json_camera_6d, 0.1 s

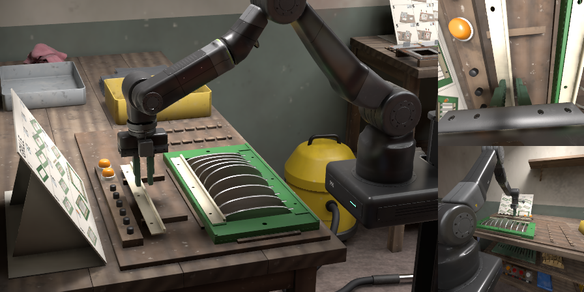R -178 81 1736, 0 93 37, 96 -10 27, 18. Base. Camera 1625, 0 -93 -36
{"arm": {"position": [-0.178, 0.081, 1.736], "rotation": [-0.293, -0.351, 0.889, 0.956, -0.104, 0.274], "gripper": 0.018}, "base": [0.000, 0.000, 0.000]}

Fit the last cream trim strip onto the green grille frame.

{"arm": {"position": [-0.178, 0.092, 1.740], "rotation": [-0.293, -0.351, 0.889, 0.956, -0.103, 0.274], "gripper": 0.018}, "base": [0.000, 0.000, 0.000]}
